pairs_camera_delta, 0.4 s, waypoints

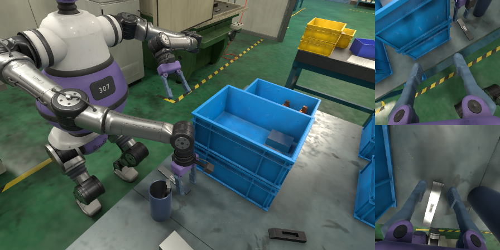R -3 204 751, 5 83 56, -68 44 -59, 47. L -35 -130 884, 37 93 3, -81 34 -49, 70. Camera 669, 6 -77 -64

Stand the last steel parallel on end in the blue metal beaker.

R: position x=+0 y=+16 z=+11 rotation rx=+0.4 ry=-0.4 rz=+0.6 | L: position x=+0 y=+0 z=+0
